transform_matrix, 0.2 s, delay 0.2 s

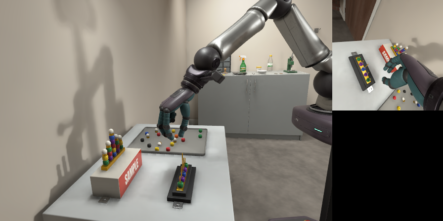R 645 155 127, 1 0 -100, 95 32 1, 19, tips 15 30 124, 24 64 125, 6 64 126, -10 41 66, -21 39 60. Base. Camera 691 768 365, -3 -96 -26, -100 5 -5
matrix: -0.324 0.946 0.008 0.645 0.946 0.324 0.001 0.155 -0.002 0.007 -1.000 0.127; gripper: 0.019; thumb: 0.015 0.030 0.124; index: 0.024 0.064 0.125; middle: 0.006 0.064 0.126; ring: -0.010 0.041 0.066; little: -0.021 0.039 0.060
base: 0.000 0.000 0.000

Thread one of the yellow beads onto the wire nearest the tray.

matrix: -0.320 0.947 0.006 0.645 0.947 0.320 0.001 0.048 -0.001 0.006 -1.000 0.101; middle: 0.006 0.063 0.125; little: -0.021 0.040 0.059
